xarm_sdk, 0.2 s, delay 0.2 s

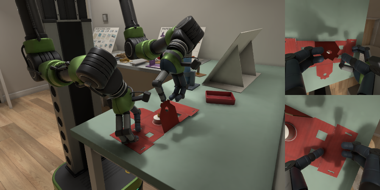R 527 -135 6, 30 10 -95, 48 -87 6, 40, tips 0 -29 129, 12 28 130, -12 28 130. L 563 -25 93, 12 -28 -95, -3 -96 28, 40, tips 0 29 130, 12 -28 130, -12 -27 130. Base. Camera 867 -448 322, -65 66 -37, 72 69 -3
right.set_servo_cartesian([526.9, -135.1, 5.6, 176.3, -17.9, 30.1])
right.set_gripper_position(268)
right.move_thumb(0.0, -28.9, 129.4)
right.move_index(11.5, 27.9, 130.2)
right.move_middle(-11.5, 27.9, 130.2)
left.set_servo_cartesian([562.7, -25.4, 92.5, 163.5, -7.1, 0.3])
left.set_gripper_position(266)
left.move_thumb(0.0, 29.3, 129.8)
left.move_index(11.5, -27.7, 130.3)
left.move_middle(-11.5, -27.0, 130.0)
base.move(0.0, 0.0, 0.0)

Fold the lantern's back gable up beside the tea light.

right.set_servo_cartesian([527.7, -135.1, 1.8, 175.9, -17.8, 30.1])
right.set_gripper_position(285)
right.move_thumb(0.0, -31.8, 131.4)
right.move_index(11.5, 27.6, 130.1)
right.move_middle(-11.5, 27.6, 130.1)
left.set_servo_cartesian([525.3, -31.8, 61.8, 159.7, -6.7, -3.2])
left.move_thumb(0.0, 29.2, 129.9)
left.move_index(11.5, -27.6, 130.4)
left.move_middle(-11.5, -27.4, 131.8)
base.move(0.2, -0.1, 0.0)
